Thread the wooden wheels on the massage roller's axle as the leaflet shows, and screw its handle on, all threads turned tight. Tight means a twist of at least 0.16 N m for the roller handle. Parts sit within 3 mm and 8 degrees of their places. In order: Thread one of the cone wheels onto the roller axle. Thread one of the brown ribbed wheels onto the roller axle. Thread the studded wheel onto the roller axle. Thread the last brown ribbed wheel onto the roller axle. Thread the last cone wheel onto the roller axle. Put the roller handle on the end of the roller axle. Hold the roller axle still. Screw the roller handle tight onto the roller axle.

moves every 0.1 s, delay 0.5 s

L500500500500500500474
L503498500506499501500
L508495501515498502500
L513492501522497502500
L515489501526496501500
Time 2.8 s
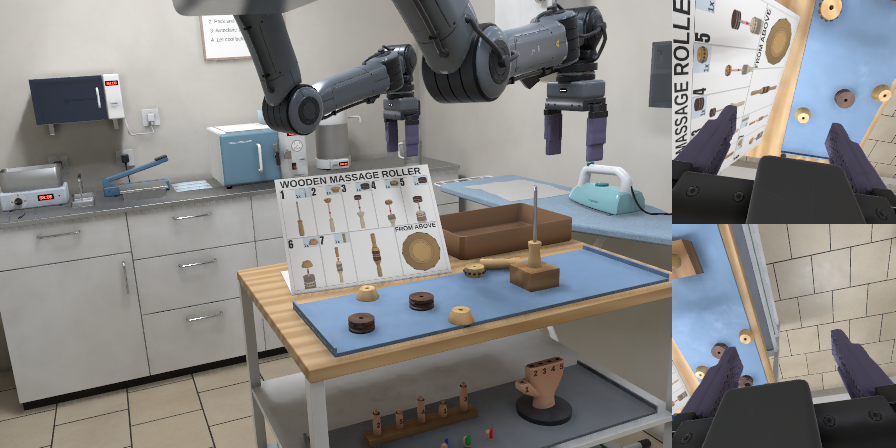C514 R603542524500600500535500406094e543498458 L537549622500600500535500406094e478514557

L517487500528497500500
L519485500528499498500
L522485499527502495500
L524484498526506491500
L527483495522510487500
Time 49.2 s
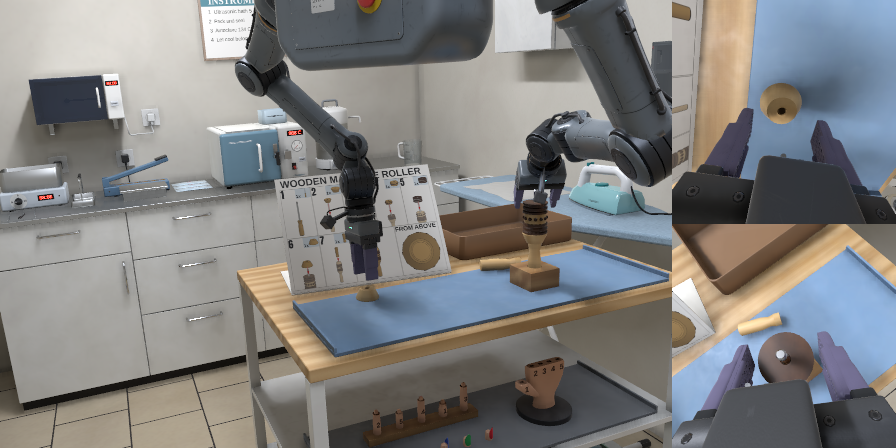C514 R609579597509574567599500487068e612530472 L510614589503600492536491407062e456495620

R503492453501495500500 L493504516494500498500
R504491455502494500500 L493502515490500496500
R505491454502494500500 L497501507486500494500
R506491453501495500500 L499501504485500494500
R504492455501495501500 L499500503487500495484
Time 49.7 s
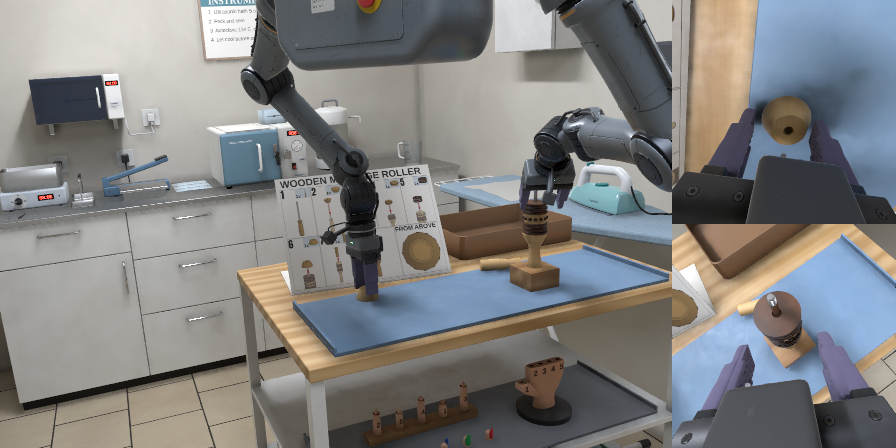C514 R609577584508574567599500489068e615529456 L510624590503600492536491407058e459501618

R504493463502495501500 L499499502493500497500
R503495472501496500500
R501497486
R500499496 L500501501500500500500
hold
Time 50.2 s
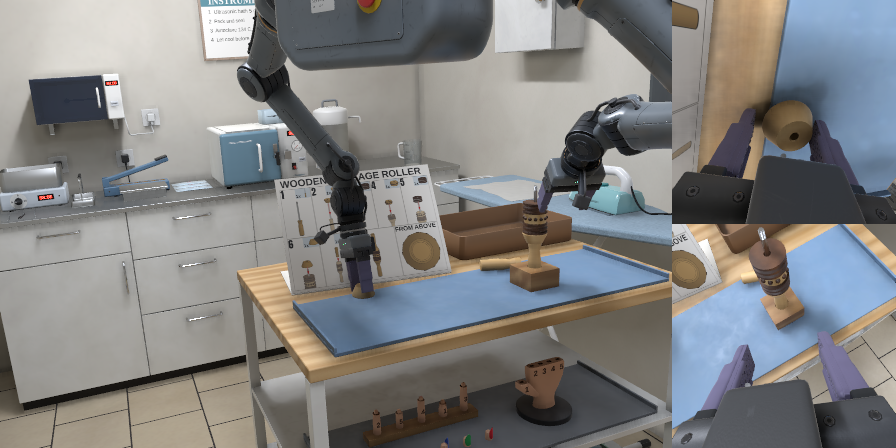C514 R610571555501572569600500499068e621518430 L507626595511595471534469411058e457498619

hold
L500501501500500500490
hold
hold
L502486500e497489505
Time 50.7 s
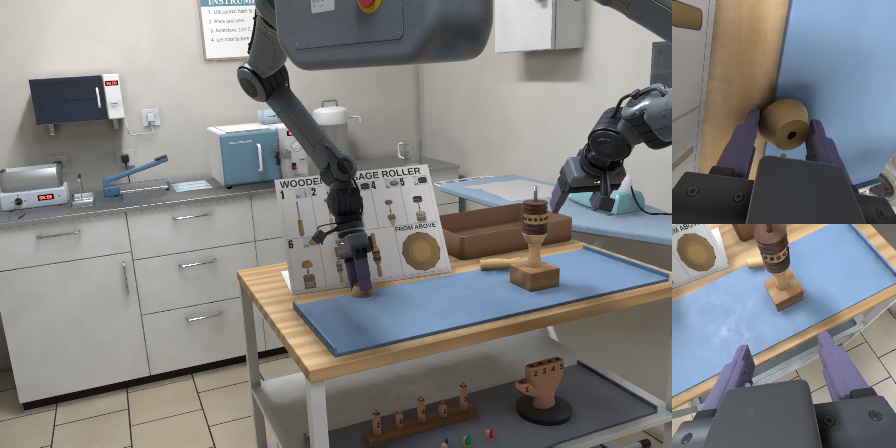C514 R611569542497571570600500504068e624508418 L507626596513593465533463413050e457498619

L505470500501499500500
L516464501501497500500
L529465500500495500500
L540467499499494500500
L543468500499493500500
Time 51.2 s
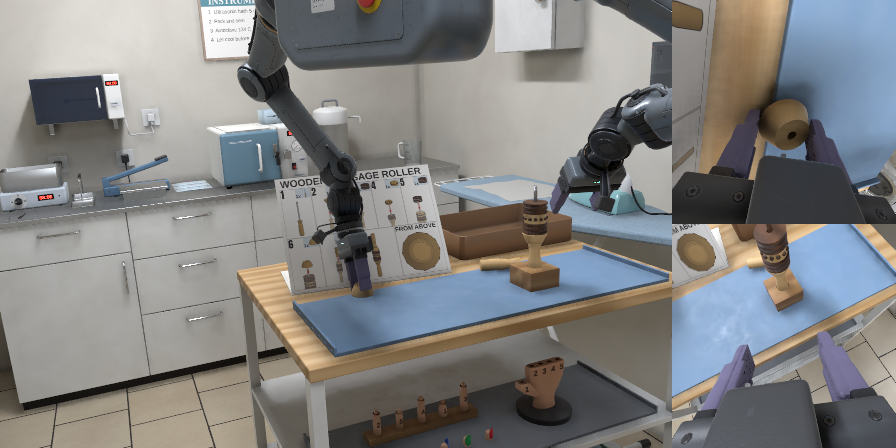C514 R611569542497571570600500504068e624508418 L507626596514592464533462414050e457498619

L544469500499493500500
L544470500500493500500
L544470500500492500500
L544470500500492500500e523497508
L544469500500493500500
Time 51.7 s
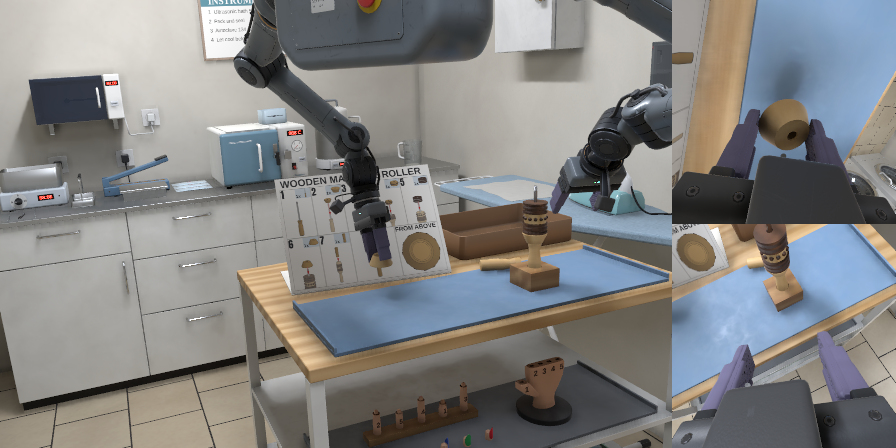C514 R611569542497571570600500504068e624508418 L519608596516593466539463416050e455490622

L545470500500493500500
L544470499499493500500
L544470500499493500500
L544469501500493500500
L544469500500492500500
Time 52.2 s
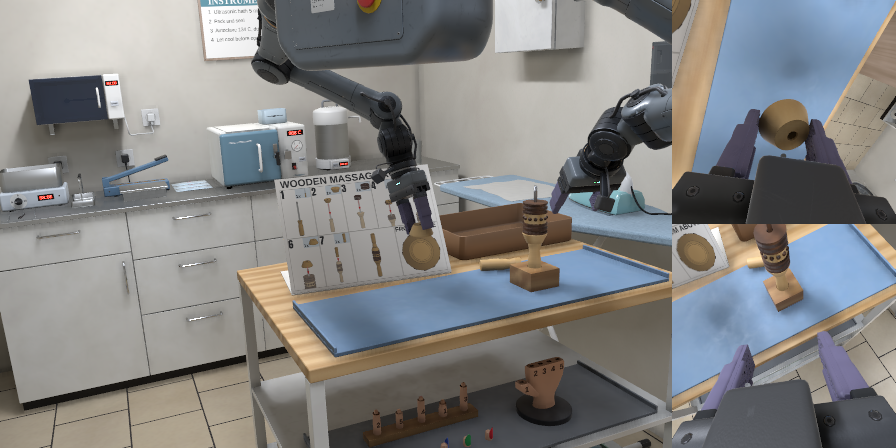C514 R611569542497571570600500504068e623508418 L546589595521593469552462423050e465489626

L544470500500492500500
L544470500500493500500
L544470500500493500500e537489500
L544470500500493500500
L544470500500493500500
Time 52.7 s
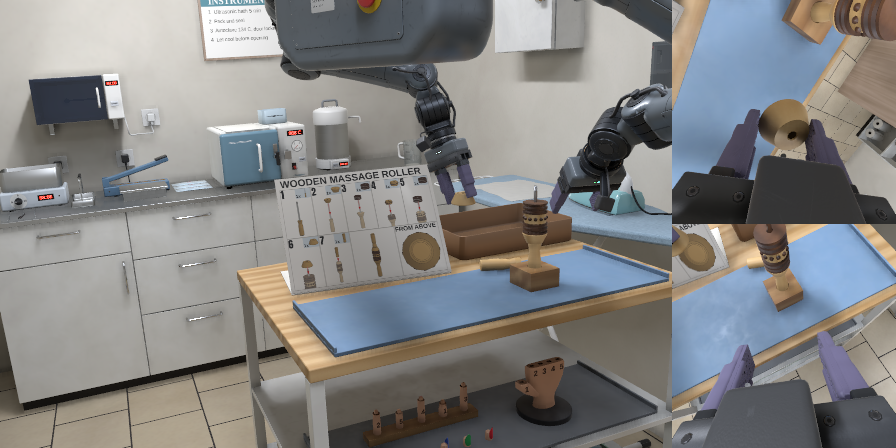C514 R611569542497571570600500504068e623508418 L570572595525593472562462431050e481488628

L542470500500493500500
L536474500501494499500
L528481500501495499500
L515490500500497500500
hold
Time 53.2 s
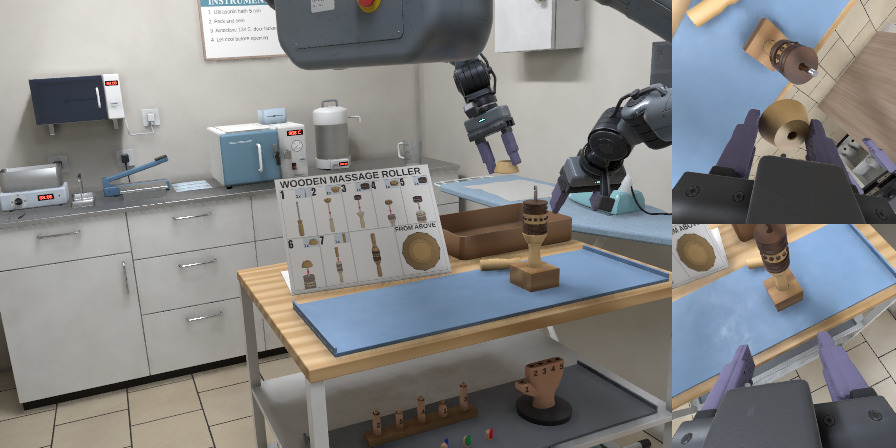C514 R611569542497571570600500504068e623508418 L592557595529592475570462440050e501484628

hold
hold
hold
L499514500
L499528501
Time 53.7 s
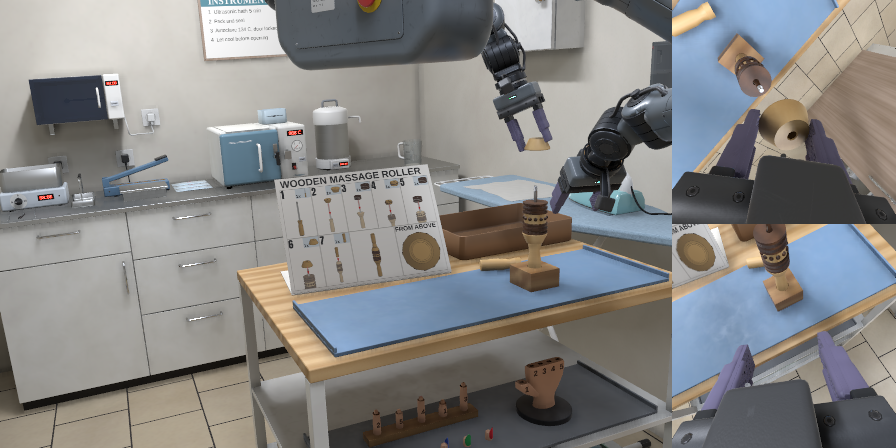C514 R611569542497571570600500504068e623508418 L609546594531593478576462447050e516479625

L498536500501499500500
L499535501e500513496
L499528500
L499520501500500500500
L500515500
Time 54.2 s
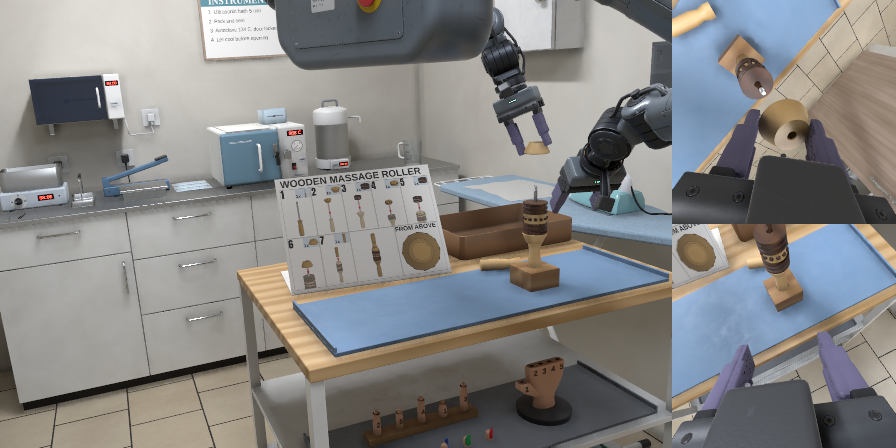C514 R611569542497571570600500504068e623508418 L609550595531593478576462447050e516480624

L500513500
L500515500
L500518500
L500517500
L500514500500500500518
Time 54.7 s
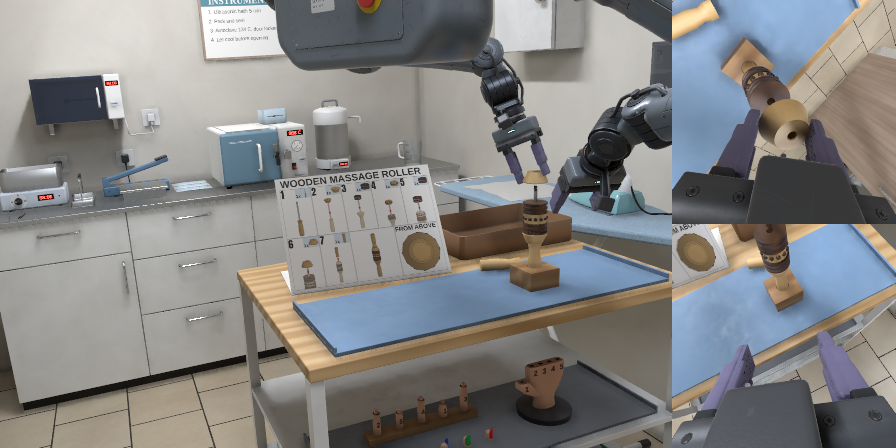C514 R611569542497571570600500504068e624508418 L608564595531593479577463448050e516487622

L500508500
hold
hold
hold
hold
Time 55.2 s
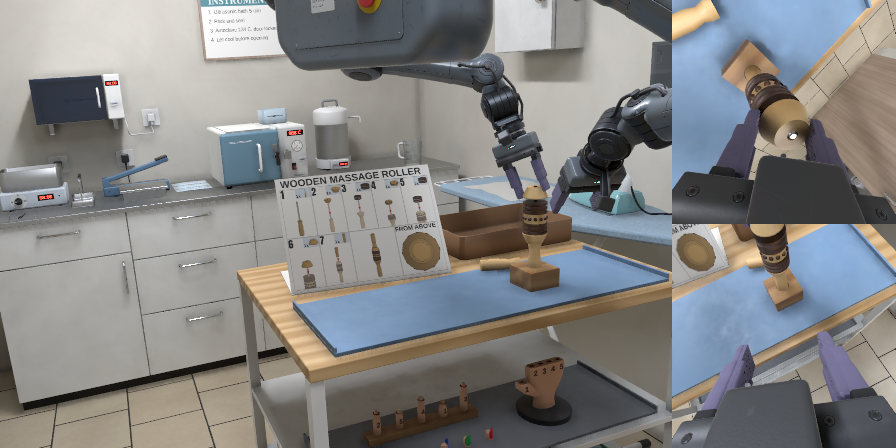C514 R611569542497571570600500504068e624508418 L608574595531593479577463448050e516491620

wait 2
L494484504
L489471508499497500482
L488480513494486500500e481494510
L489498514489476501500e477504506
L491511514486470501500e476515500
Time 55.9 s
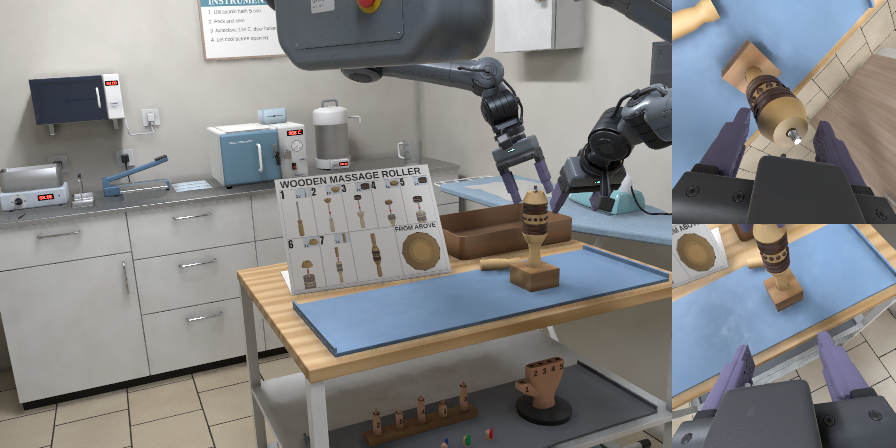C514 R611569542497571570600500504068e624508418 L608575595531593479577463448068e516492620

L493518514486468501500e475528493
L494521514487469500500e476535487
L495521513488471500500e478542479
L496522514488471500500e481550467
L494527514487470500500e485555457
